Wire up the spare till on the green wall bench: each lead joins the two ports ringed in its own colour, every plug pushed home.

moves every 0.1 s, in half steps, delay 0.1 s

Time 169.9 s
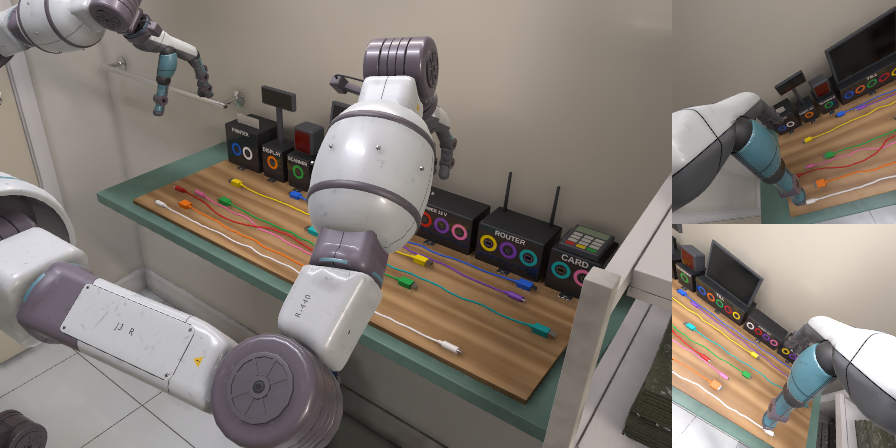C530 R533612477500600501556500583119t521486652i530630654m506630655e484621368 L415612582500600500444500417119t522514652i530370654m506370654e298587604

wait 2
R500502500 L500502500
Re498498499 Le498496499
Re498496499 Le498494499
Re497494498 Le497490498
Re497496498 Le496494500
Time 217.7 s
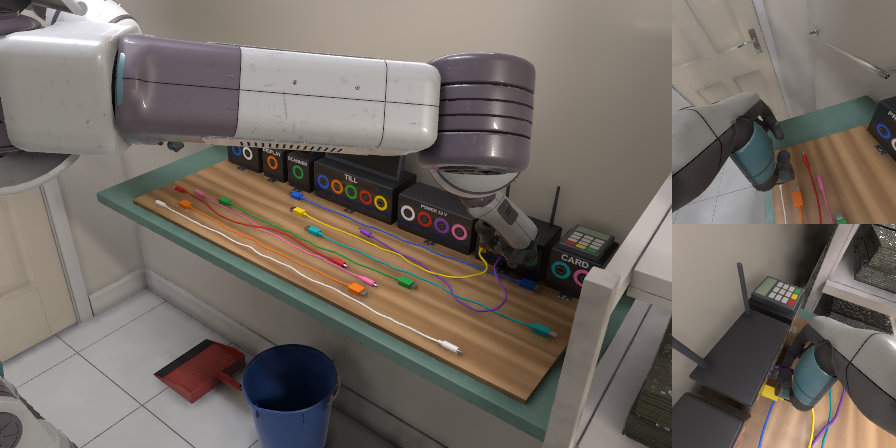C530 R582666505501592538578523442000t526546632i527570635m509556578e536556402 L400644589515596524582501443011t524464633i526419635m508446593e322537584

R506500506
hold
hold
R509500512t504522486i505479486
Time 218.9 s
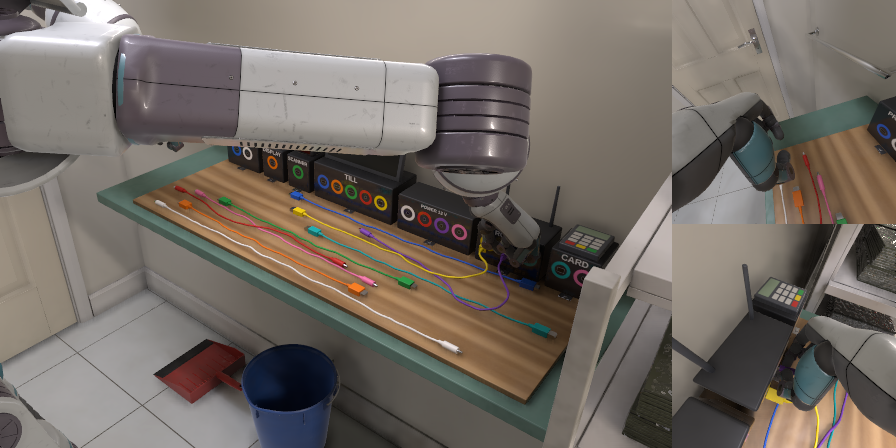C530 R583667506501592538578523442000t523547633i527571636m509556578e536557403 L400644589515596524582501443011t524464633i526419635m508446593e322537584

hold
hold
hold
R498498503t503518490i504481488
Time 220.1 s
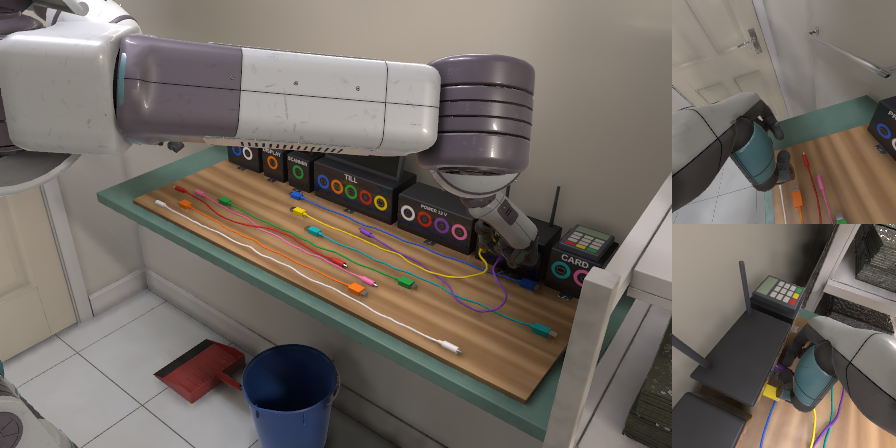C530 R581667504501592538578523442004t524542632i526576635m509556580e536556401 L400645589515596523582501443011t524464633i526419635m508446593e322537584

R483500482i499502500m500498509e502490485
Rm499499509
Ri500499500m499500506
hold
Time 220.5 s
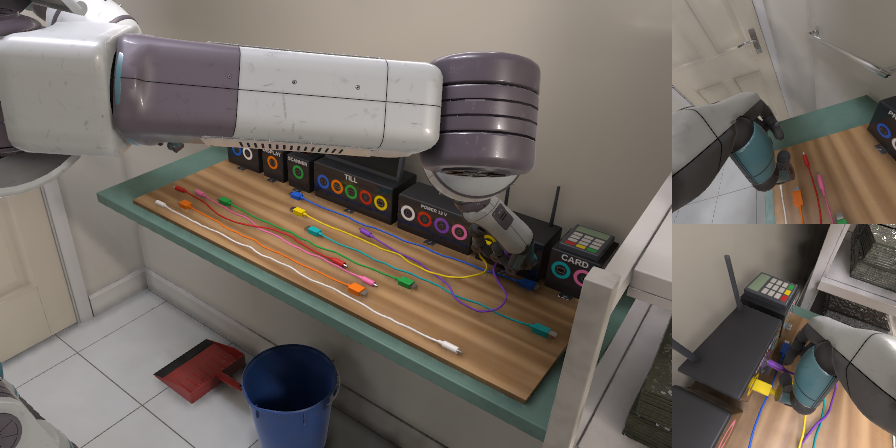C530 R579667502501592538579523443006t523539633i526577635m508554590e536555399 L400645589515596523582501443011t524464633i526419635m508446593e322537584

R500500500m500501502
Rt500502501i500498500m500500502
R498498499t501505500i501495500
Rm500500501
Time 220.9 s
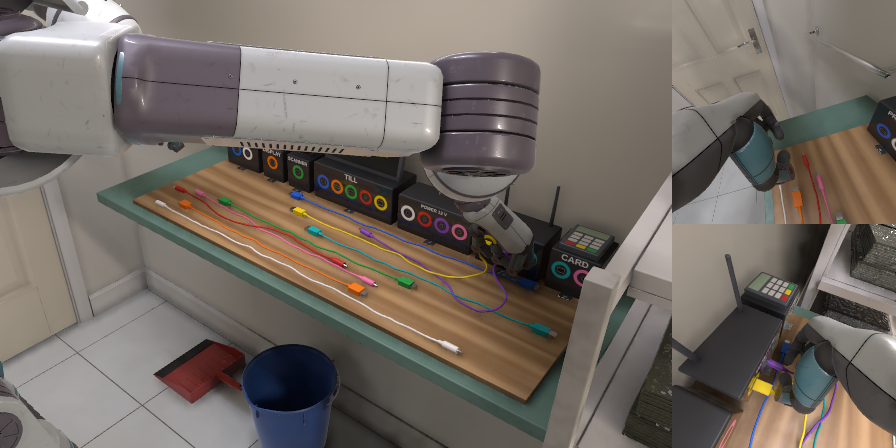C530 R579667502501592538578523442004t524541633i526576636m508554593e536555399 L400645589515596524582501443011t524464633i526419635m508446593e322537584

Rt501504500i501495500
Rt500503500i500495500
Ri499500500
Rt500503500i500501500
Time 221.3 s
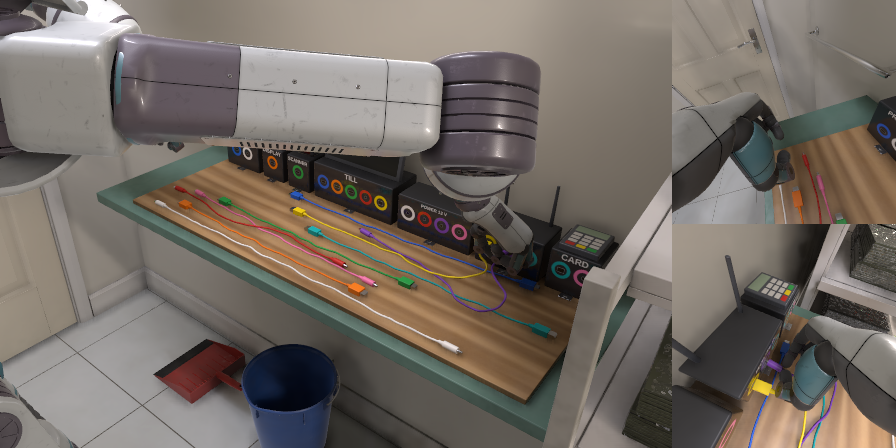C530 R579667502501592538578523442000t524545633i527571636m508554593e536555399 L400645589515596523582501443011t524464633i526419635m508446593e322537584

Rt500504500
R501500503t500504500
R505500508t500504500
R509500512t500501499i500497499
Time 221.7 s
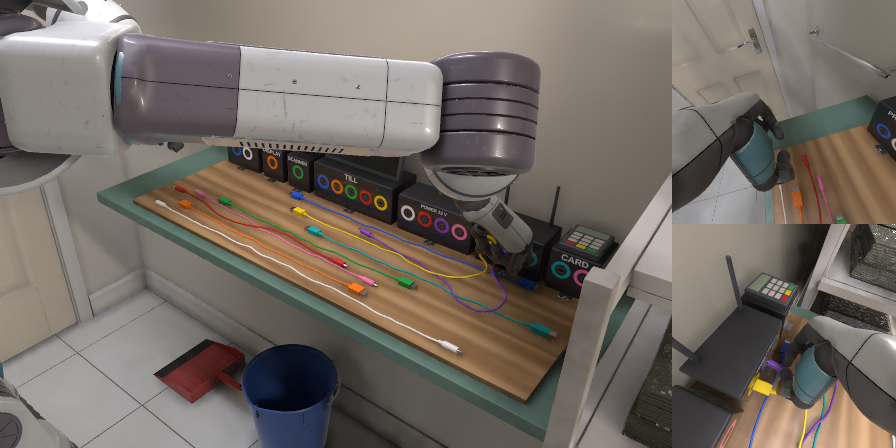C530 R579667502501592538578523442000t524549634i527573636m508554593e536555399 L400644589515596524582501443011t524464633i526419635m508446593e322537584

R514500516t502508495i502489495m500500497
R513500517t503516490i503482489m500499496
R512500514t504519488i504481488
R505502510t502516491i501485491m500500496
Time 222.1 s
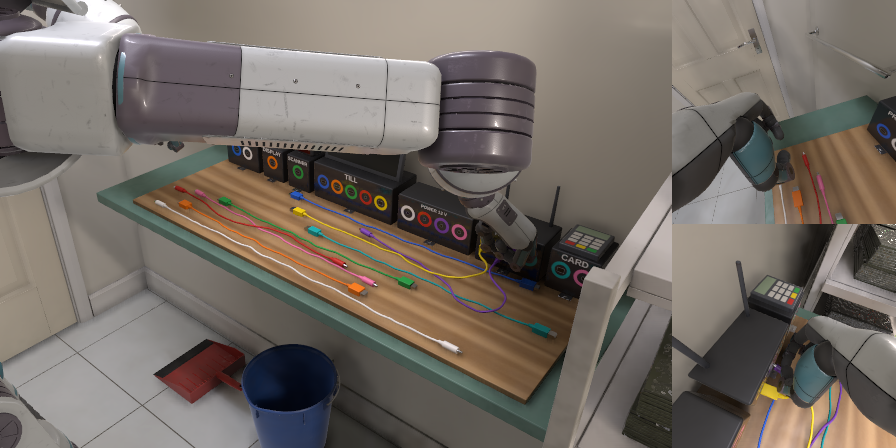C530 R581667505501592538578523443000t525553630i532566632m508554590e536556402 L400644589515596524582501443011t524464633i526419635m508446593e322537584

Ri498487493m500500496
Rt504515492i502485492m500500496
R494504491t504516491i502484491m500500496
R489504487m500500496
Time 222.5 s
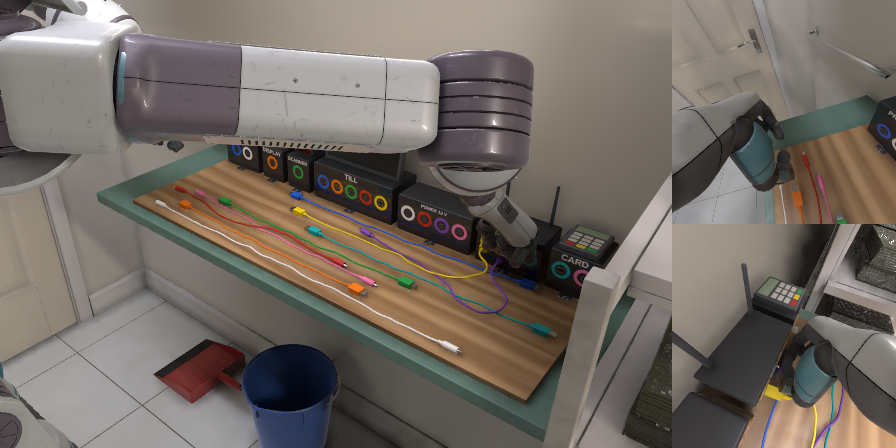C530 R581666505501592538578523443000t523553631i528566633m508554585e536556402 L400645589515596523582501443011t524464633i526419635m508446593e322537584

Rt505517490i504483490m500500496
Ri503483490m500500496
Rm500501497
Rt504515491i503486491m500501497
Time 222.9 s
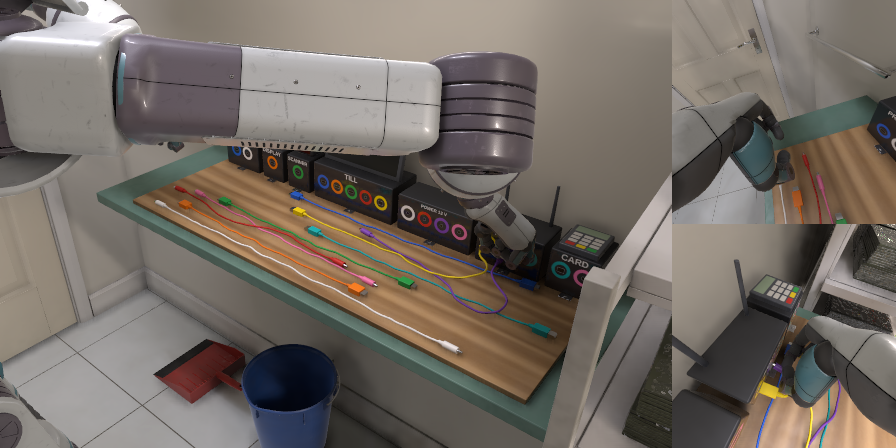C530 R580667504501592538578523442000t523553631i528566634m509554580e536556401 L400644589515596524582501443011t524464633i526419635m508446593e322537584

R500500500t504512493i503489493m500500499
Rt502501497i501499497m500499505
R499500497t501488501i499510501m500501509
Rt501483502i499514502m500500509
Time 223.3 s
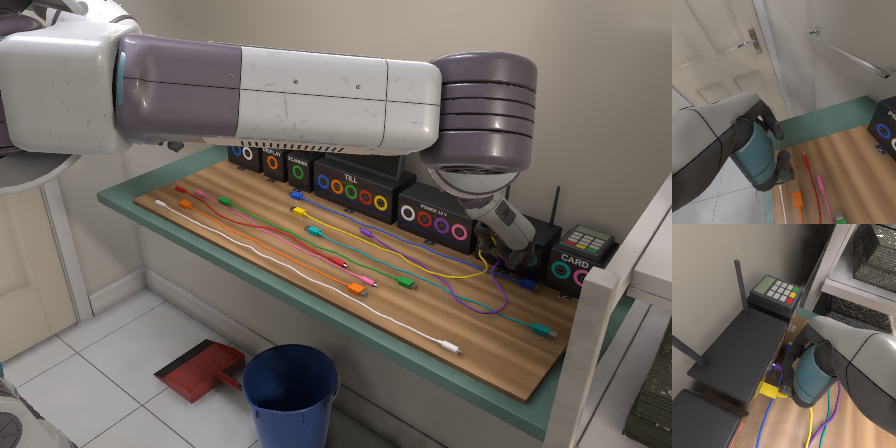C530 R580667504501592538578523442000t523551630i528568633m509554583e536556401 L400645589515596524582501443011t524464633i526419635m508446593e322537584

R499502497m500500508
R499502497t500493502m500500506
Ri500501501
R501500503i500499500
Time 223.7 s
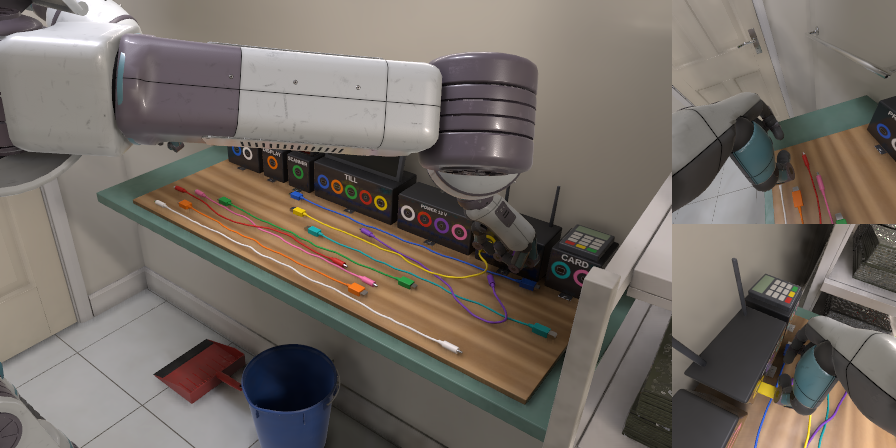C530 R580667503501592538578523442010t524537633i527580635m509554592e536556400 L400645589515596524582501443011t524464633i526419635m508446593e322537584

R501500505t500501500
R500500504
Ri499499500
Rt500501500
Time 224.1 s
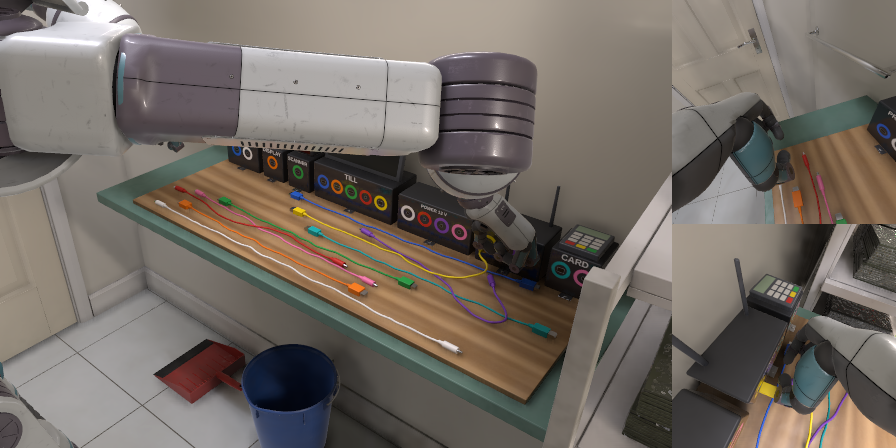C530 R580667504501592538578523442008t524538633i526578635m509555593e536556401 L400645589515596524582501443011t524464633i526419635m508446593e322537584

Ri500499500
R496492495498496499500t500499500i500501500
R488476488496488495500
R482466480494480491500
R477464472492472490500t501500500
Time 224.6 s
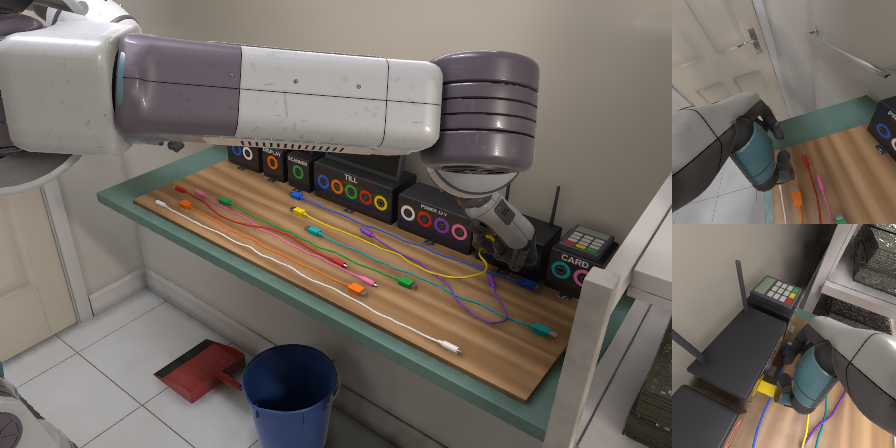C530 R579664503501593537582520446009t524537633i526579635m509555593e536553397 L400645589515596523582501443011t524464633i526419635m508446593e322537584

R477478465490468489500
R483490459491468488500i500499500
R489506456493468489500
R498516454494468487500
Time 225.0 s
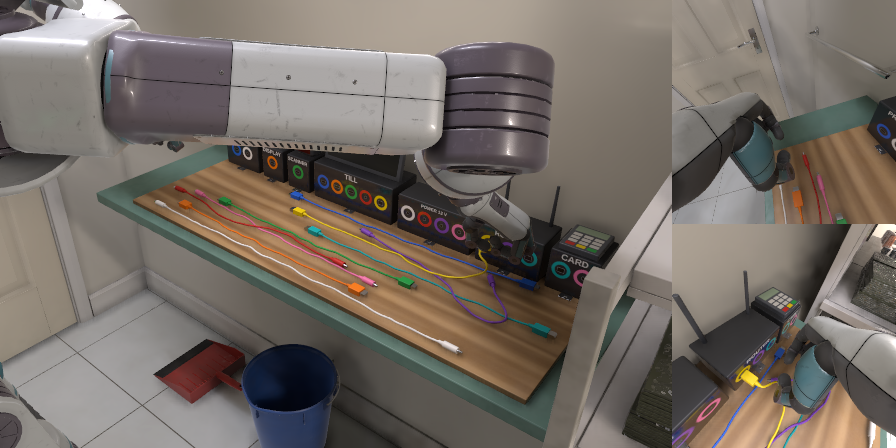C530 R575660495502595531593510465009t524538633i526579635m509555593e536551387 L400645589515596523582501443011t524464633i526419635m508446593e322537584

R504520455496470488500
R503522460496472488500
R502518471496480491500e496498472
hold
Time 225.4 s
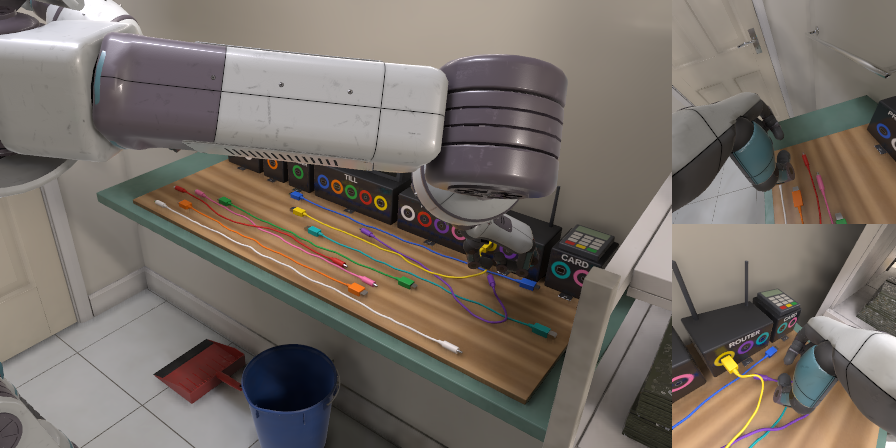C530 R575664486504596527599500485009t524538633i526578635m509555593e535551378 L400644589515596524582501443011t524464633i526419635m508446593e322537584

R501502498
hold
hold
hold
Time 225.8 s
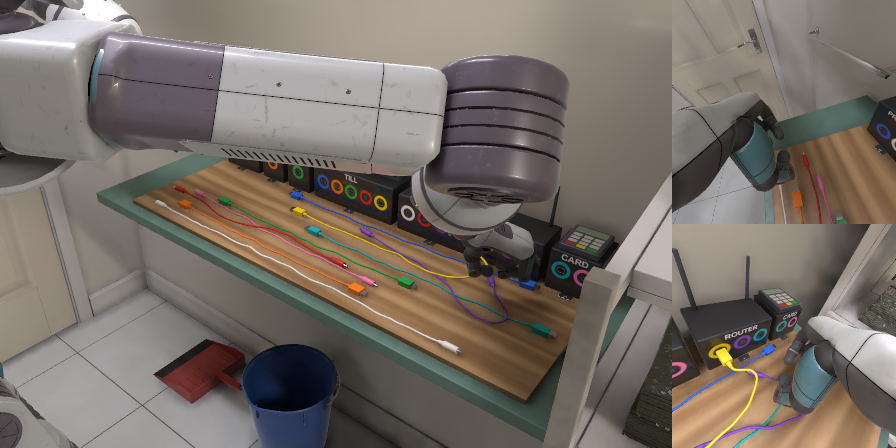C530 R575665485505596527599499486009t524538633i526578635m509555593e535551378 L400645589515596523582501443011t524464633i526419635m508446593e322537584

hold
R502498501
R503498502
R502498501500498500500
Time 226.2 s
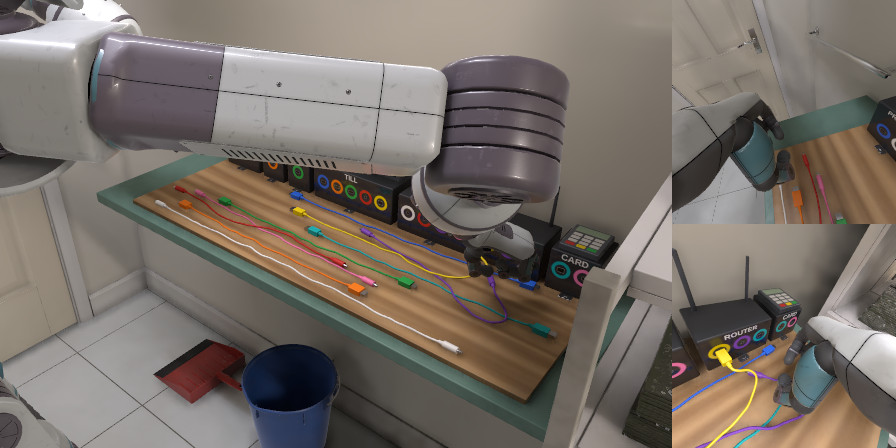C530 R576665485505596527599499486009t524538633i526578635m509555593e535551378 L400644589515596524582501443011t524464633i526419635m508446593e322537584

R500500500
hold
R502504501
R505522508500498500500
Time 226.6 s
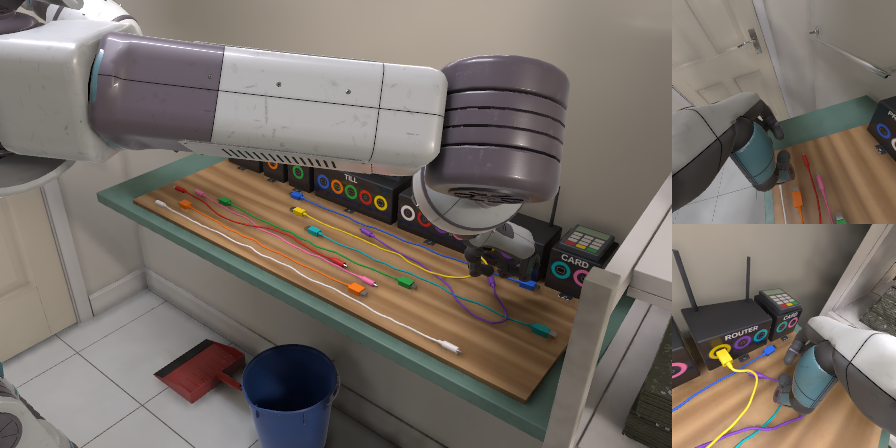C530 R576665485504596527599499487009t524538633i526578635m509555593e535551378 L400644589515596524582501443011t524464633i526419635m508446593e322537584

R505544515500496500500
R504560516500496500500
R504560516
R502546527
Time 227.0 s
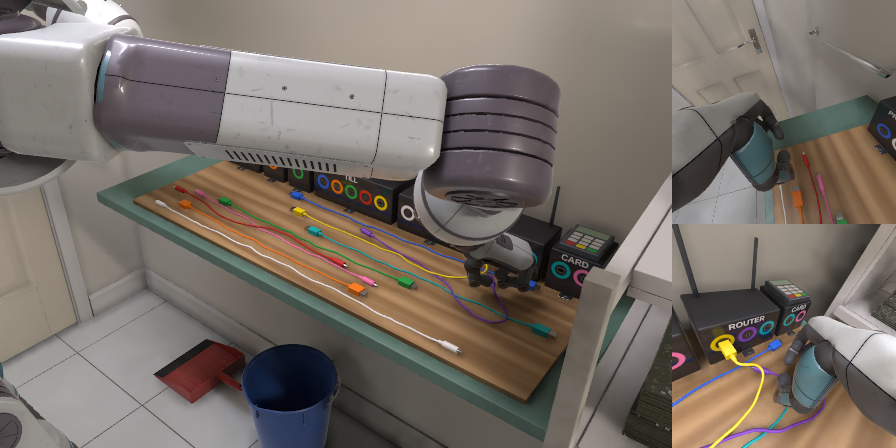C530 R577675489504596527599499489009t524538633i526578635m509555593e535556384 L400645589515596523582501443011t524464633i526419635m508446593e322537584

R500526538
R500508542e502504546
R500504535
R499506521
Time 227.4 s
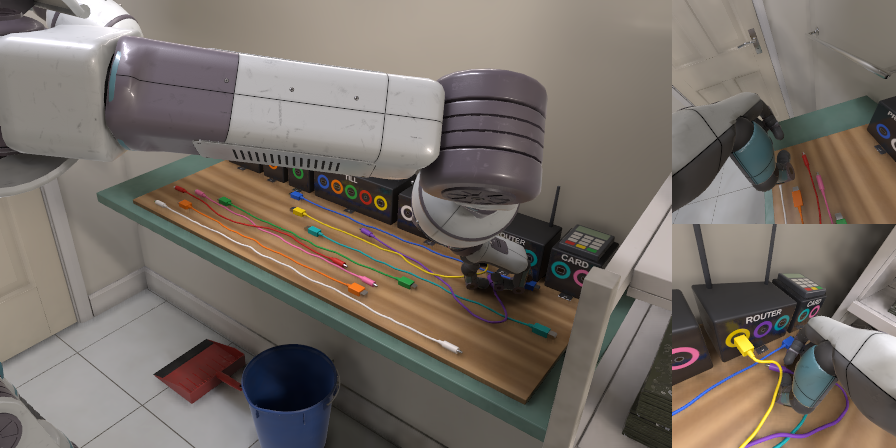C530 R577678496504596527599499489008t524538633i526578635m509555593e536558393 L400644589515596524582501443011t524464633i526419635m508446593e322537584

R499510509t500499501
hold
Ri500501500
hold
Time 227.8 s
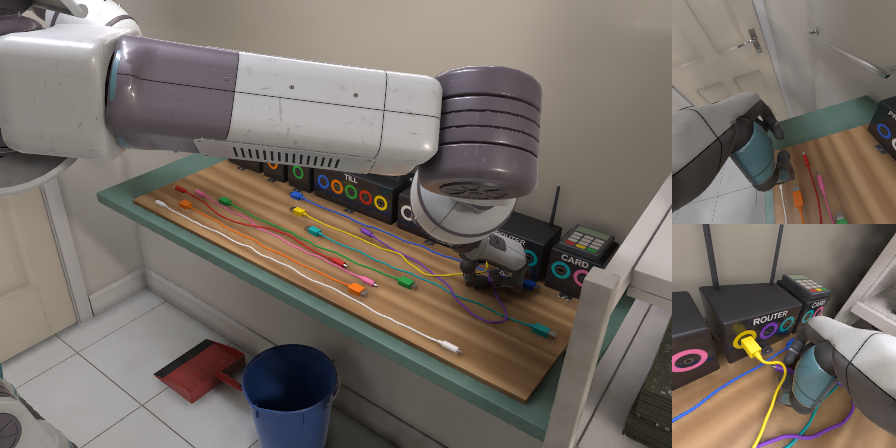C530 R577679497504596528599499489008t524539632i526578635m509555593e536558394 L400644588515596524582501443011t524464633i526419635m508446593e322537584

hold
R502504501t500501502i500497501
R502500501t500503502i500496501
Rt500503501i500495500
